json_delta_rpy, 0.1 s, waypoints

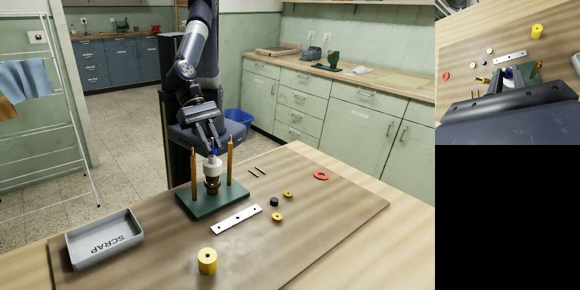R 414 -348 1009, 69 -15 -71, -21 -98 0, 23. Base. Camera 849 -804 1360, -59 65 -48, 73 68 1

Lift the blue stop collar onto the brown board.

{"arm": {"position": {"x": 0.0, "y": 0.0, "z": 60.0}, "rotation": {"roll": -0.1, "pitch": 0.0, "yaw": 0.5}, "grip": 0.13}, "base": {"forward": 0.1, "left": -0.4, "turn_left": 0.0}}
